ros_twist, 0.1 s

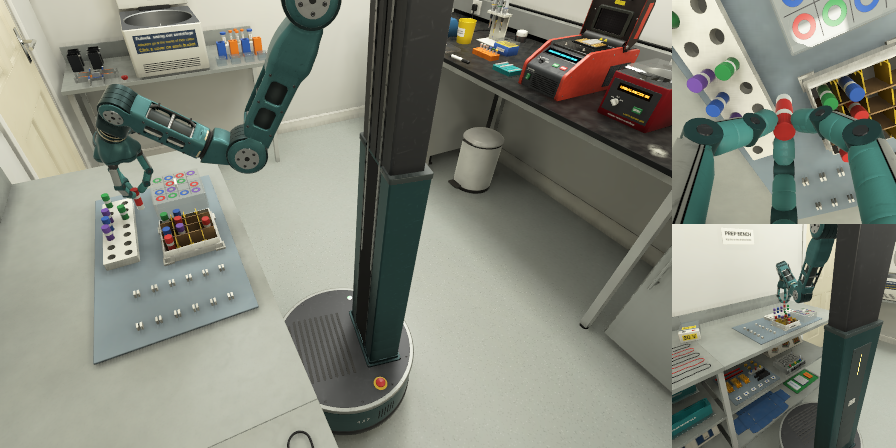R 523 -85 143, 1 0 -100, -73 68 0, 13, tips 0 -15 152, 13 8 152, -12 7 152. Base. Camera 238 793 705, -19 -73 -65, -97 25 0

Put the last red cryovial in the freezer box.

twist: {linear: {x: -0.261, y: 0.027, z: -0.011}, angular: {x: -0.02, y: 0.02, z: 0.11}}
gripper: {position: 0.000}
thumb: {thumb_x: 0.000, thumb_y: 0.000, thumb_z: 0.000}
index: {index_x: 0.000, index_y: 0.000, index_z: 0.000}
middle: {middle_x: 0.000, middle_y: 0.000, middle_z: 0.000}
cmd_vel: {linear: {x: 0.000, y: 0.000}, angular: {z: 0.00}}
